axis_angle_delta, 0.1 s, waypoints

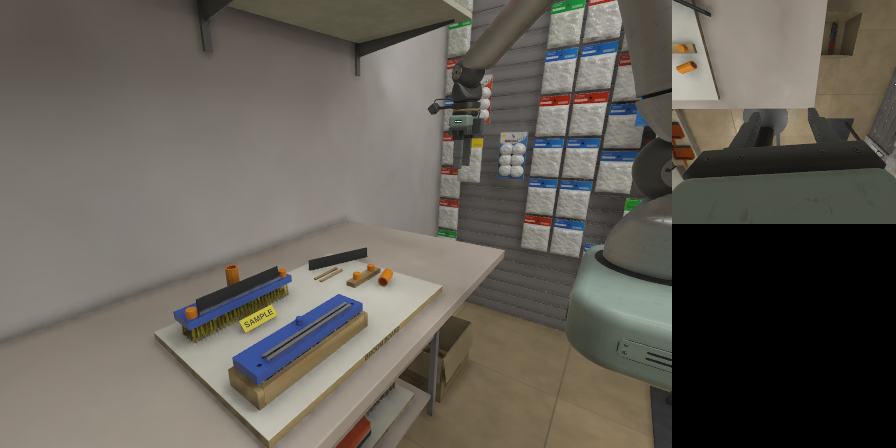R 437 -171 264, 0 0 -100, 9 -100 0, 67. Camera 113 712 358, 64 -72 -28, -75 -66 -4

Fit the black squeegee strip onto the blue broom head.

position: 5.4 6.4 -5.3; rotation: 0.00 0.01 1.00 17.0; gripper: 2.4
